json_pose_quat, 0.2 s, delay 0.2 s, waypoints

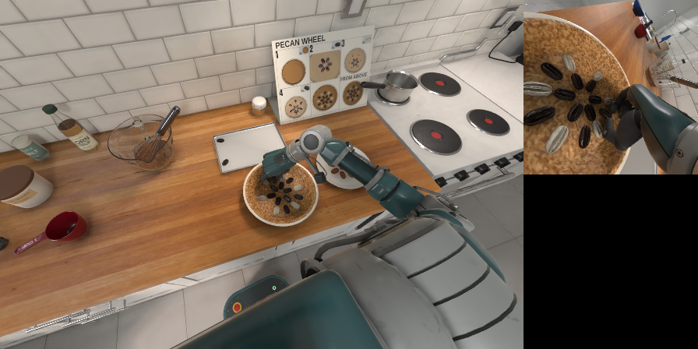R 430 -217 13, 24 -3 -97, 12 99 0, 3, tips 18 33 106, 18 58 108, 7 44 67, -10 42 59, -22 40 54. Base. Head -24 58. Camera 114 -33 615, 48 -21 -85, -41 -91 0
{"arm": {"position": [0.430, -0.217, 0.013], "rotation": [0.121, 0.059, 0.991, -0.008], "gripper": 0.003, "thumb": [0.018, 0.033, 0.106], "index": [0.018, 0.058, 0.108], "middle": [0.007, 0.044, 0.067], "ring": [-0.010, 0.042, 0.059], "little": [-0.022, 0.040, 0.054]}, "base": [0.000, 0.000, 0.000], "head": [-0.425, 1.016]}

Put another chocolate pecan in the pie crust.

{"arm": {"position": [0.434, -0.219, 0.013], "gripper": 0.004, "thumb": [0.018, 0.032, 0.106], "index": [0.018, 0.059, 0.108], "ring": [-0.010, 0.042, 0.060]}}
